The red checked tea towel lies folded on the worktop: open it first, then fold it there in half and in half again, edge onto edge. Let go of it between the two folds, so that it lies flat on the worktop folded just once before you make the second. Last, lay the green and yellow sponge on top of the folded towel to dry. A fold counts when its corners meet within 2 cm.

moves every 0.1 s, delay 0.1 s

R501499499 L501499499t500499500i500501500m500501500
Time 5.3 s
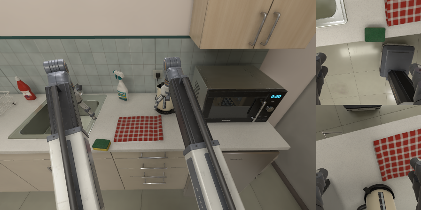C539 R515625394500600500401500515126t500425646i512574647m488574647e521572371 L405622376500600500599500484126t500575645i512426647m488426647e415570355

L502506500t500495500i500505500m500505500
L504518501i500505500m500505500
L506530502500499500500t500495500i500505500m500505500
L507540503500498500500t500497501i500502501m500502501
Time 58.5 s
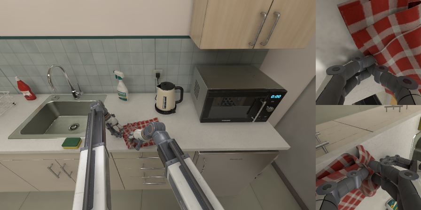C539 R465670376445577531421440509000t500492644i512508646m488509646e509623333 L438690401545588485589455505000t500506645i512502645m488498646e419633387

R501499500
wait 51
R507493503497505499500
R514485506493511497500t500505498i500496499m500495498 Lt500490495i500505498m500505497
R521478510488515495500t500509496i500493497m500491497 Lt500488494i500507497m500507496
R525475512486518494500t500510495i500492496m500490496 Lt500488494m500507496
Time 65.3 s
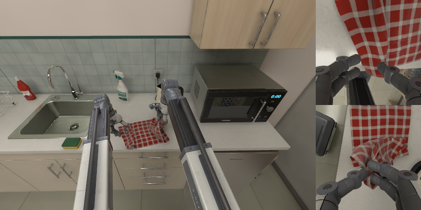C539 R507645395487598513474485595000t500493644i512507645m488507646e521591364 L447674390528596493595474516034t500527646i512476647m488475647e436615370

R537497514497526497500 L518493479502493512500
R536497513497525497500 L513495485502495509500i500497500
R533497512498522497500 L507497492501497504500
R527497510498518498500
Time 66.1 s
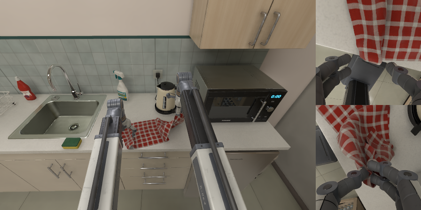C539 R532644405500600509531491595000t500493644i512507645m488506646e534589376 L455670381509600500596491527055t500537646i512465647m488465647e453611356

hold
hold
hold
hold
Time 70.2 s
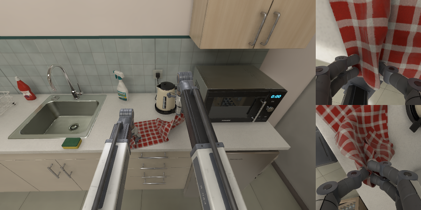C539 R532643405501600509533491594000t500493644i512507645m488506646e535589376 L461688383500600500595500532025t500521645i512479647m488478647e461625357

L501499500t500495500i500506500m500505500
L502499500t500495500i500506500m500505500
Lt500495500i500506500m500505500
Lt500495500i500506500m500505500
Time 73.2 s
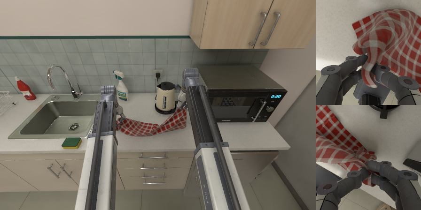C539 R538638413498598519579490561000t500493644i512507645m488506646e541585377 L438659402499600510599499516000t500510647i512492648m488493647e443601371

R506492518506516505500 L480472527506504501500
R506492520507516505500 L481473529506504501500
R505492521507516505500 L482473529506504501500
R505492522507516505500 L482474529506503500500
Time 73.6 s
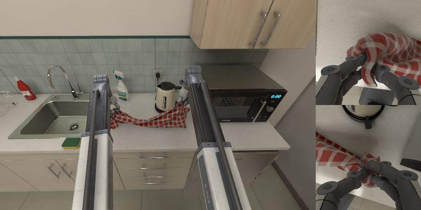C539 R540636421497596527592492539000t500493644i512507646m488506646e543583380 L430648414499598518600499510000t500510647i512492648m488494647e436592379

R505492522507516505500 L482473530506503500500
R505492521507516505500 L482474529506503501500
R504493519507514504500 L485477526506503501500
R504494515506511503500 L487480521505503501500
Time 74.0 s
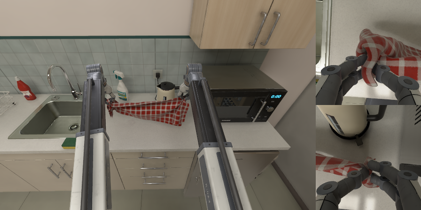C539 R542633431498593537599496516000t500493644i512507646m488506646e544583384 L422638427499597525600499505000t500510647i512492648m488494647e429584388

R504495511504509503500 L490485516504502501500
R504496508503506502500 L492489511503501501500
R504497504502503501500 L494494504
Rt500511495 L496497500
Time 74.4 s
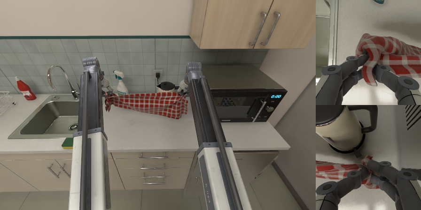C539 R543631437499590543600500503000t500492644i512506646m488506645e545582386 L418631435500595531600500502000t500510647i512493648m488494647e425579393

hold
hold
hold
hold
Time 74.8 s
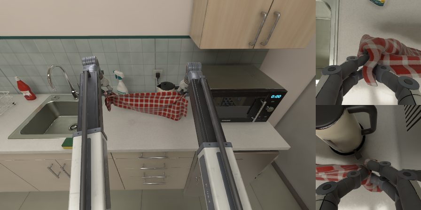C539 R542631437498590544600501502000t500492644i512506646m488506645e545583387 L418631436500595531600500501000t500511647i512494648m488494647e425579393

hold
hold
hold
hold
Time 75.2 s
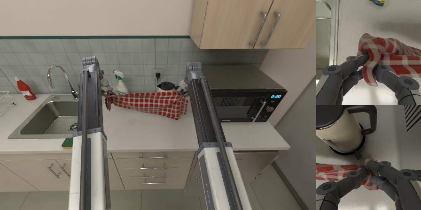C539 R542631437498590544600501502000t500492644i512506646m488506645e545583387 L418631436500595531600500501000t500511647i512494648m488494647e425579393

hold
hold
hold
hold
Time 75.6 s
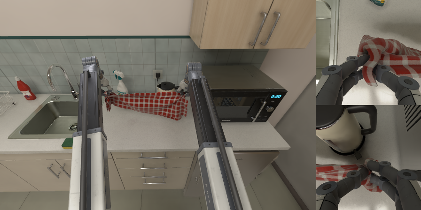C539 R542631437498590544600501502000t500492644i512506646m488506645e545583387 L418631436500595531600500501000t500511647i512494648m488494647e425579393

hold
hold
hold
hold
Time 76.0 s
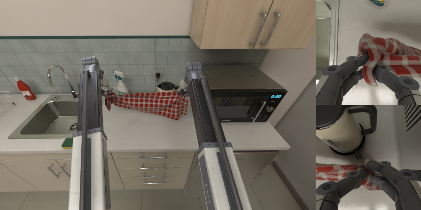C539 R542631437498590544600501502000t500492644i512506646m488506645e545583387 L418631436500595531600500501000t500511647i512494648m488494647e425579393

hold
hold
hold
hold
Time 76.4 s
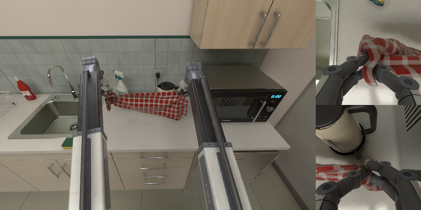C539 R542631437498590544600501502000t500492644i512506646m488506645e545583386 L418631436500595531600500501000t500511647i512494648m488494647e425579393

hold
hold
hold
hold
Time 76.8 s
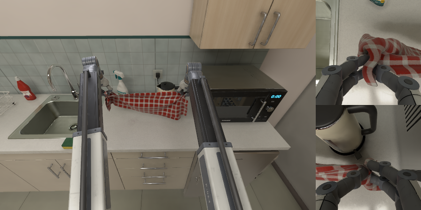C539 R542631437498590544600501502000t500492644i512506646m488506645e545583386 L418631436500595531600500501000t500511647i512494648m488494647e425579393

hold
hold
hold
hold
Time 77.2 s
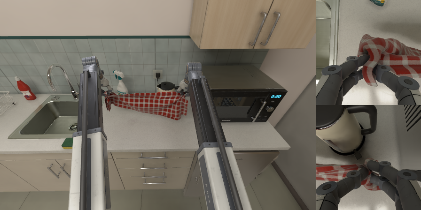C539 R542631437498590544600501502000t500492644i512506646m488506645e545583386 L418631436500595531600500501000t500511647i512494648m488494647e425579393

hold
hold
hold
hold
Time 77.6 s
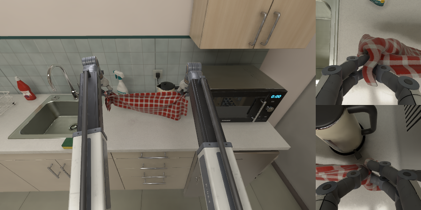C539 R542631437498590544600501502000t500492644i512506646m488506645e545583386 L418631436500595531600500501000t500511647i512494648m488494647e425579393

hold
hold
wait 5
R503506505502501499500 L500507504502496500500
R502515510504501499500 L502516509503493499500
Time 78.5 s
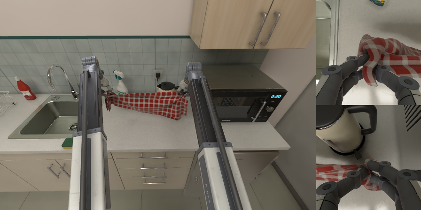C539 R542631437498590544600501502000t500492644i512506646m488506645e545583386 L418631436500595531600500501000t500511647i512494648m488494647e425579393

R502527505 L503527503501491498500
R503534496500500499500 L502534493497491498500
R503536486497500499500 L502537482494493498500
R503535480496500499500 L502535476493494499500
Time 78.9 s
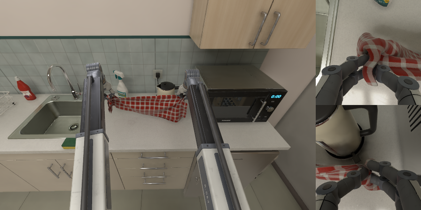C540 R541637438500589546600500500000t500492644i512506646m488506645e542588385 L418637437500595532599497511000t500510647i512494648m488494647e424583393

R503534477495500499500 L501534472493495499500
R503532476494500500500 L501533471492496500500
R503531475494500500500 L500532470492497500500
R503530474494500499500 L500530468492497500500
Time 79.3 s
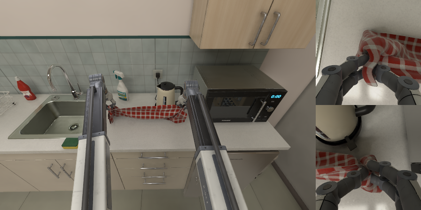C539 R543656432500591540600500501000t500492644i512506646m488506645e544603382 L420656428499598522598496519000t500510647i512494648m488494647e427599390

R502529473495500499500 L500529466493498500500
R502528472495500500500 L500528465493499500500
R502527471495500500500 L500527465493499500500
R502526471495500500500 L499526464493499500500
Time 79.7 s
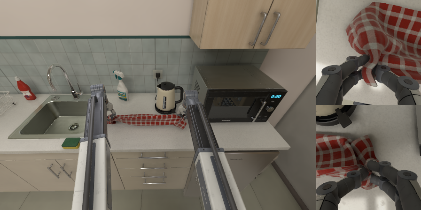C539 R544668421500594534600500501000t500492644i512506646m488506645e545612375 L420668415500599512598498521000t500510647i512494648m488494647e428609383

R502524470495500499500 L499525463493500501500
R502523468495499499500 L500524462494500501500
R502521465495499500500 L500521461495500500500
R502519463495500500500 L499519460
